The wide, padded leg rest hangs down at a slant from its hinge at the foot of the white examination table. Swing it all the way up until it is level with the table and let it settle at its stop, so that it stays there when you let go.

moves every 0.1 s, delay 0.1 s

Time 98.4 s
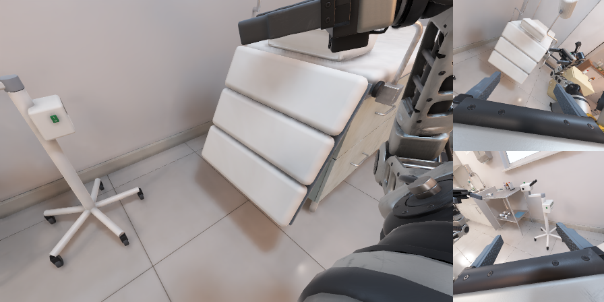C539 R508510328407525525527504596110e581564324 L427497284561537570579471446110e384543219

hold
R504508502499501499500
R510521505498502498500
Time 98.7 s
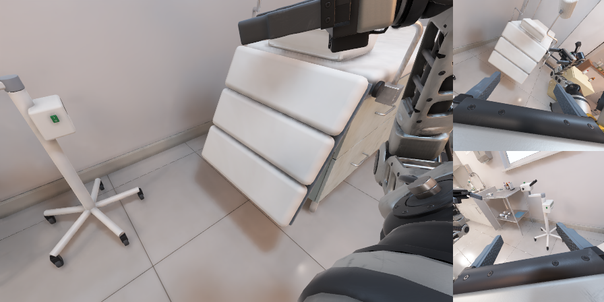C539 R508510328407525525527504596110e581564324 L427497284561537570579471446110e384543219

R515533508495504497500
R517540509491507494500
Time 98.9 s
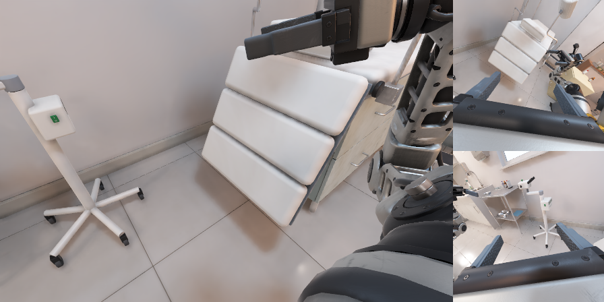C539 R511516329408527526529505596110e579568323 L427497284561537570579471446110e384543219

R518541510488510492500e511520475
R517538509487511491500e525510470
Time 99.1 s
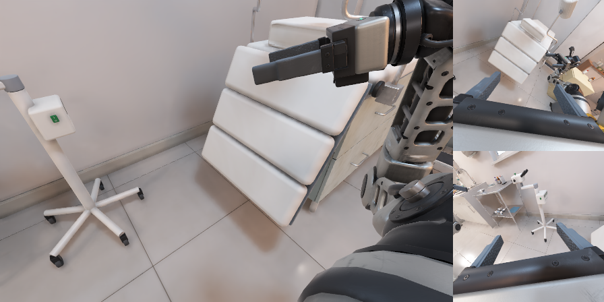C539 R514524331411534529535511593110e577575319 L427497284561537570579471446110e384543219

R516534508487511491500e524504474
R515531507487511490500e521499478
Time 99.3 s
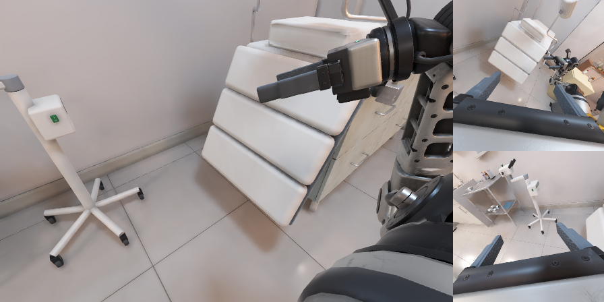C539 R518532333416542533543517588110e582578312 L427497284561537570579471446110e384543219

R514531507487511490500e524496477
R514531507487511491500e523494477
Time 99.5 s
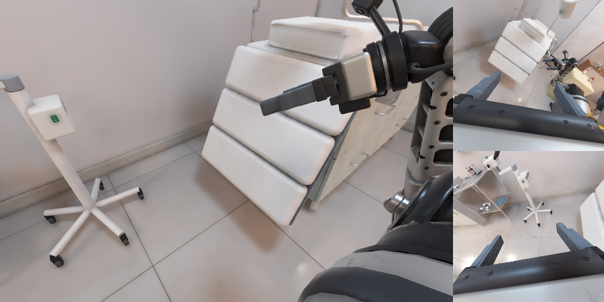C539 R521539335422552535552523582110e586579307 L427497284561537570579471446110e384543219

R515531507487511491500e520494479
R516532507487511491500e518494479
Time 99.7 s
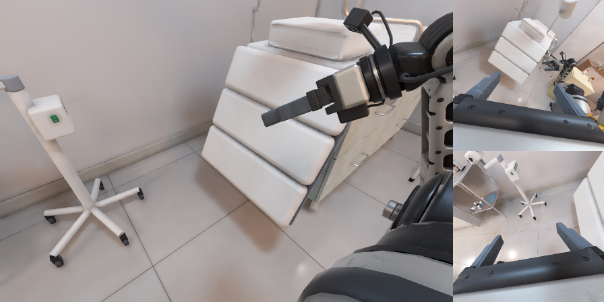C539 R524546336428560536560527575110e591577302 L427497284561536570579471446110e384543219

R518537507487511491500e514498477
R521542509488511492500e514499471
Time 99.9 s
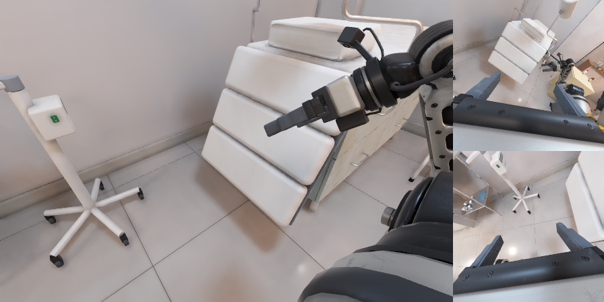C539 R528553338435568535568529568110e595576298 L427497284561537570579471446110e384543219

R522546510491508494500e508505466
R523548511495504496500
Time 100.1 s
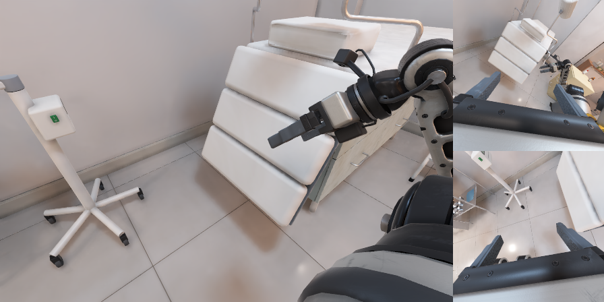C539 R533562340442574534574531559110e598576291 L427497284561537570579471446110e384543219

R522549512498502498500
R522550513
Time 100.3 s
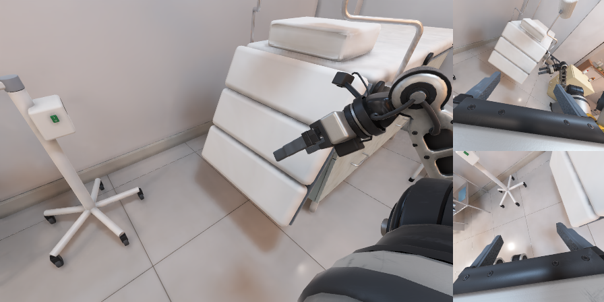C539 R537573342444576532576531557110e598580283 L427497284561537570579471446110e384543219

R522550513
R521550513
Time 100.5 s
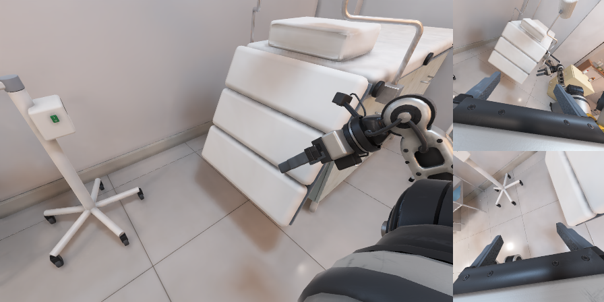C539 R542584345445577532576531557110e596584276 L427497284561537570579471446110e384543219

R521549513
R521549514
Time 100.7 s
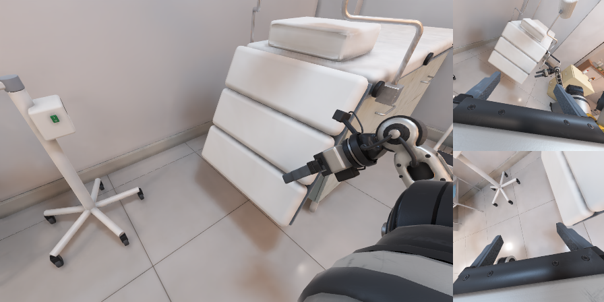C539 R547595348445577532576531557110e594586270 L427497284561537570579471446110e384543219

R520549515501502501500
R520549515502504502500
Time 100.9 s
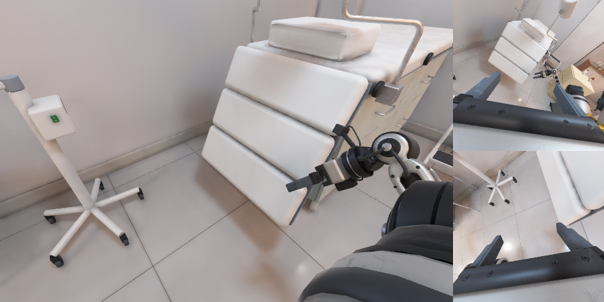C539 R551606351444577533576531557110e592588266 L427497284561537570579471446110e384543219

R520549516503508503500
R519548518504511504500
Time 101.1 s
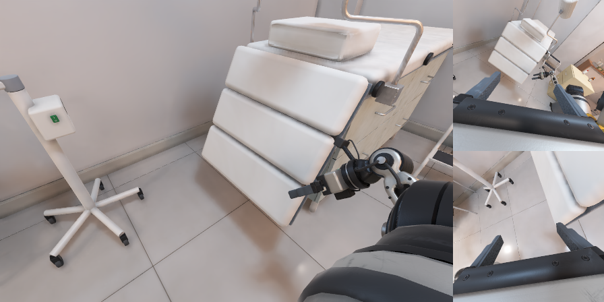C539 R555616354444575536578532554110e590590264 L427497284561537570579471446110e384543219

R518548520506514505500
R517547521507516506500
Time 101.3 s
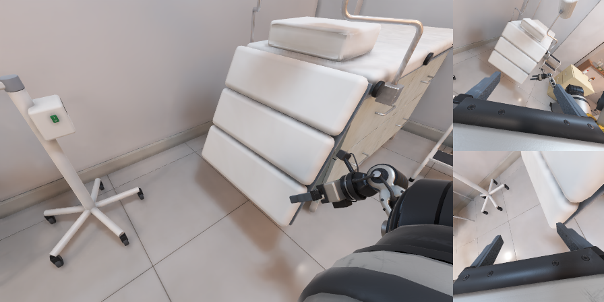C539 R559627358445572543581533549110e586593263 L427497284561537570579471446110e384543219

R516544520507516506500e472517502
R514541520506515506500e473516507
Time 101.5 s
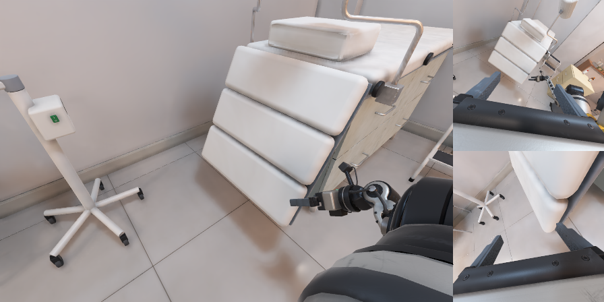C539 R563637362447567553584535541110e581596262 L427497284561537570579471446110e384543219

R511537519505513505500e477512512
R509533517504511504500
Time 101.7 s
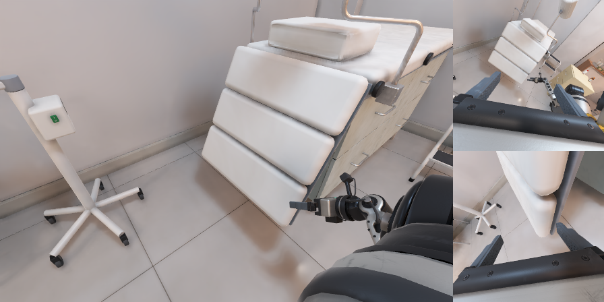C539 R566646366450562560587537533110e575599264 L427497284561537570579471446110e384543219

R507527515503507503500
R505523513502504502500
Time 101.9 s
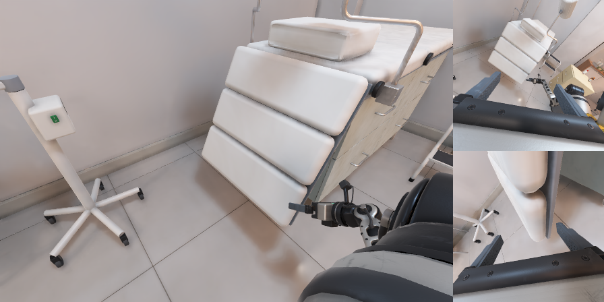C539 R567653369453559565588539528110e571601267 L427497284561537570579471446110e384543219

R503514509
R501506504
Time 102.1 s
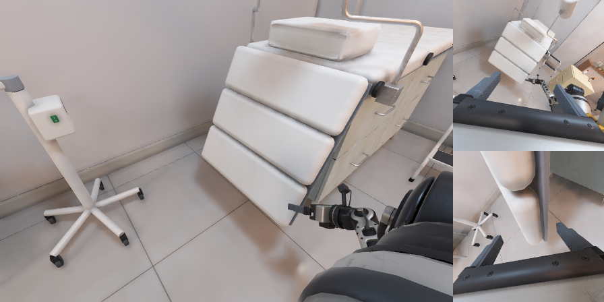C539 R568658372453558567588540527110e570602271 L427497284561537570579471446110e384543219

hold
R500500500500501500500
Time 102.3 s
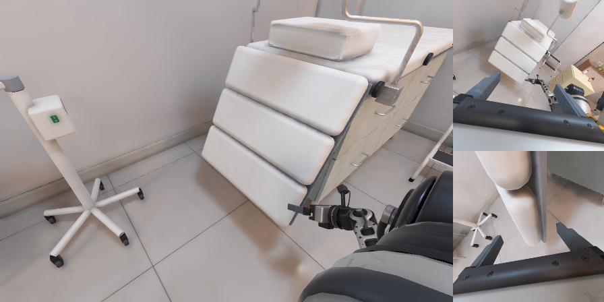C539 R568658373453558567588539527110e569602272 L427497284561537570579471446110e384543219

hold
hold
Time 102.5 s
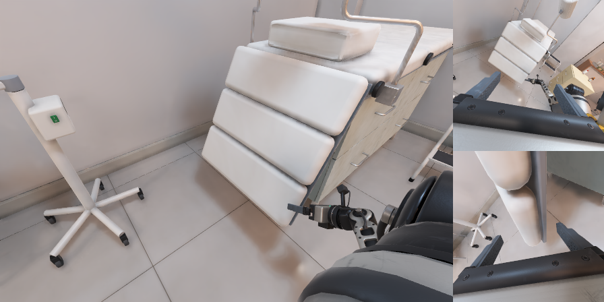C539 R568658373454558567588539527110e569602272 L427497284561537570579471446110e384543219

R496504505
R490512514
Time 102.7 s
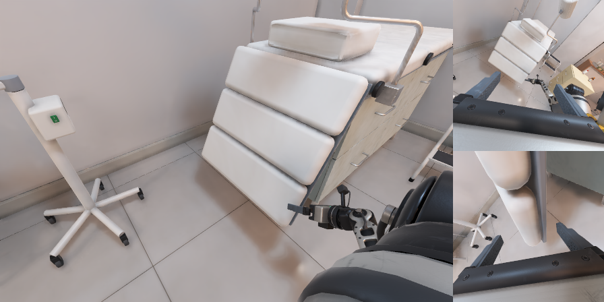C539 R568659373454558568588539526110e569602272 L427497284561537570579471446110e384543219

R485518520
R484520522
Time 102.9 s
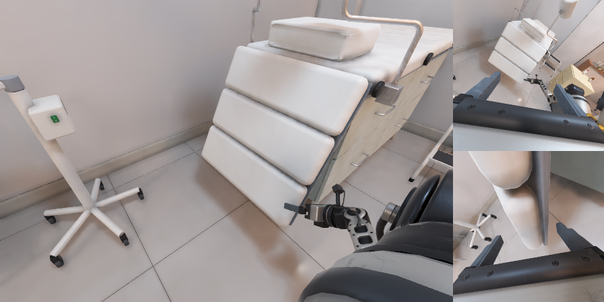C539 R566662376454558568588539527110e568603275 L427497284561537570579471446110e384543219

R486518520
R489514515
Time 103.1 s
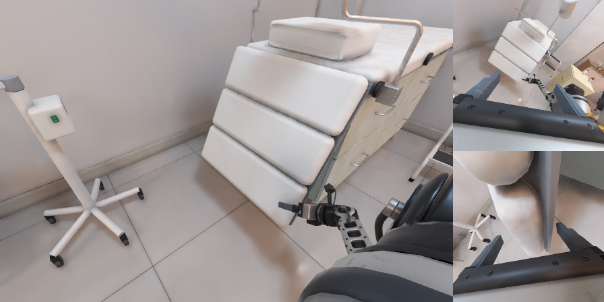C539 R562666381454557568588540527110e566602282 L427497284561537570579471446110e384543219

R493509509
hold
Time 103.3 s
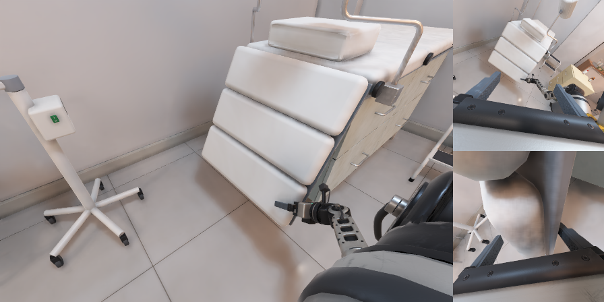C539 R560669384454557568588540527110e564602287 L427497284561537570579471446110e384543219

hold
R500500500499500500460
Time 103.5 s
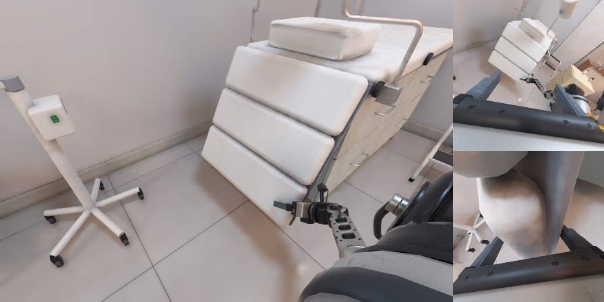C539 R560669384454558567588539527110e563602289 L427497284561537570579471446110e384543219

R500500500499500500460
R500500500500500500460
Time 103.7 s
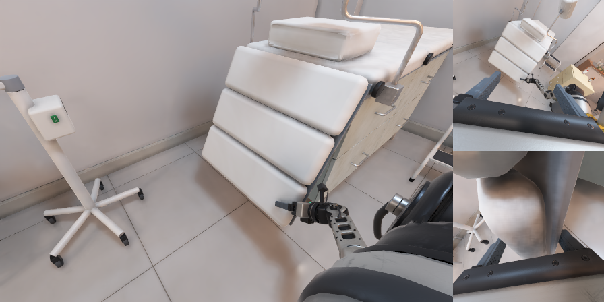C539 R560670385454558567588539526085e563601289 L427497284561537570579471446110e384543219

R498499500501500500490
R497499500500501500490
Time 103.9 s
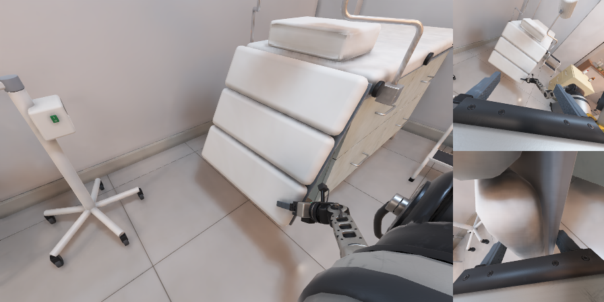C539 R560669384453558567588540527084e564601289 L427497284561537570579471446110e384543219

R494496497499501501490
R487492492498502502500e494507482
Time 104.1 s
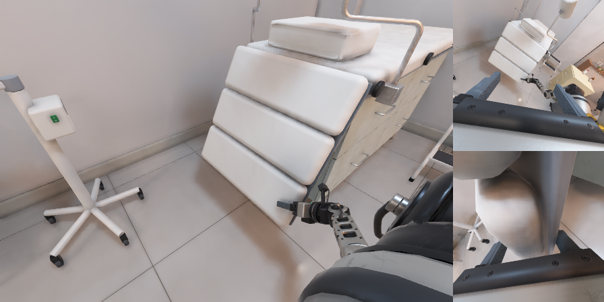C539 R560669384453557567587540528084e564601290 L427497284561537570579471446110e384543219

R479485485495502504500e493509472
R472480480494501506500e495510465
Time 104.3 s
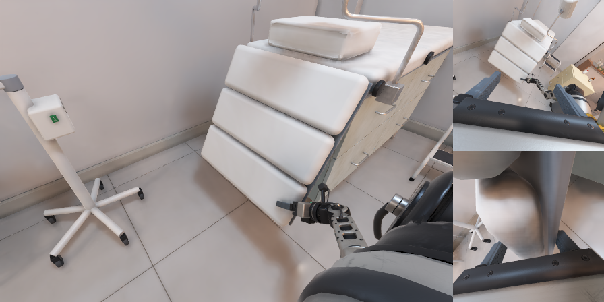C538 R558667378451557566586542528084e564601283 L428496278560537571580471447110e385543213

R467475476494500508500e497508463
R463468472493499510500e497506462
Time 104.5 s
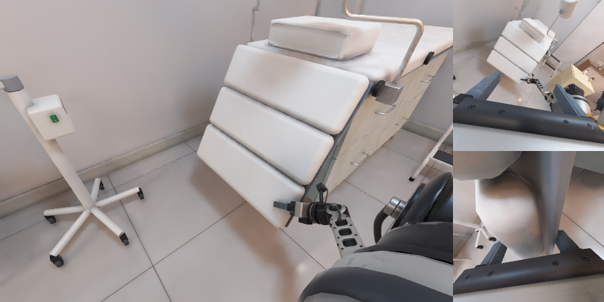C538 R554664374448558563584547526083e563602278 L428496278560537571580471447110e385542213

R461463469493497512500e496503464
R461460469494496514500
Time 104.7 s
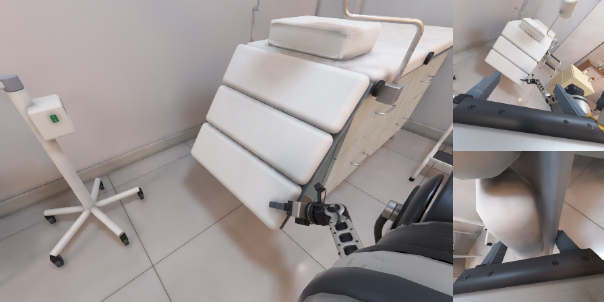C538 R547658369443557560581554525082e563604271 L428496278560537571580471447110e385542213

R462457469495495515490
R463455469495494515460
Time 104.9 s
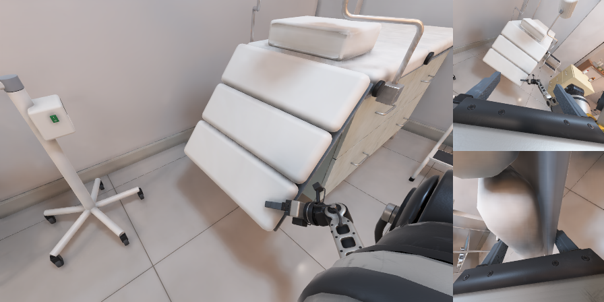C538 R541651363436553556574562526081e563604265 L428496278561537571580471447110e385543213

R464452470496493515460
R465450472496493516460
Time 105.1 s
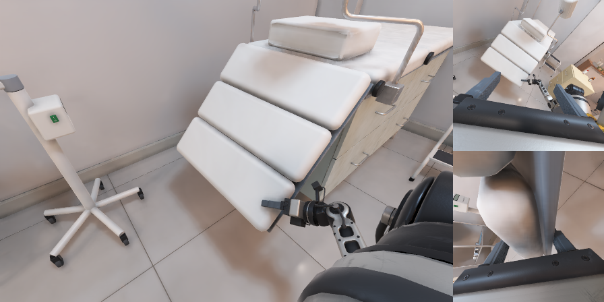C538 R535643358429548552567569527075e563604260 L428496278560537571580471447110e385543213

R467447473496494516490e494500481
R468444474496494516460
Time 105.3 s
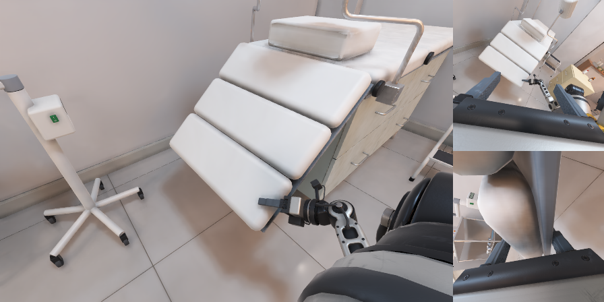C538 R530635353422541547558576528072e564603256 L428496278560537571580471447110e385543213

R470443476496495516460
R472441478496496516460e508495486
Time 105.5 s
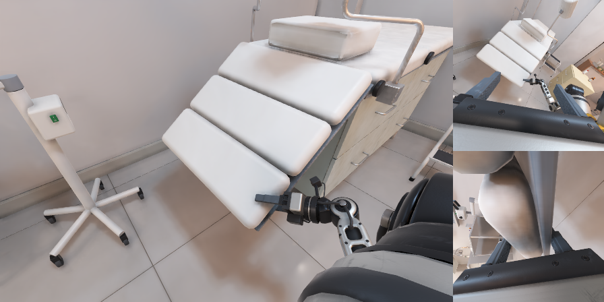C538 R526625348417535544549582528069e563603253 L428496278560537571580471447110e385542213

R474439479496496516490e510495488
R475436481495497515490e504497491
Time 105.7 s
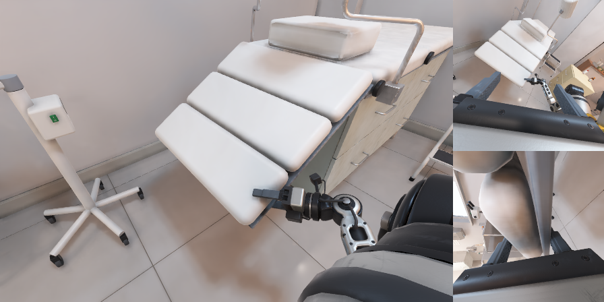C538 R522616345413528541540588526067e564602251 L428496278560537571580471447110e385542213

R477435483493498514460e500499495
R479434485493498514460e500499499
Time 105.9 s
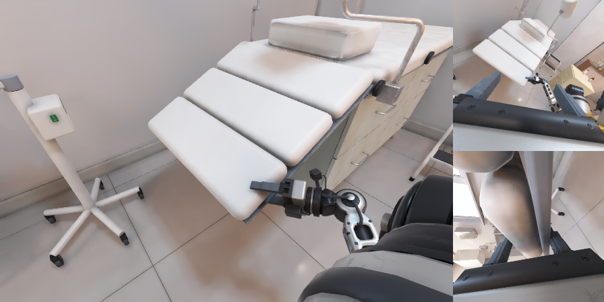C538 R518605342411522539532592523066e566602249 L428496278560537571580471447110e385542212

R482435487493499513490e501500504
R484435489493499512490
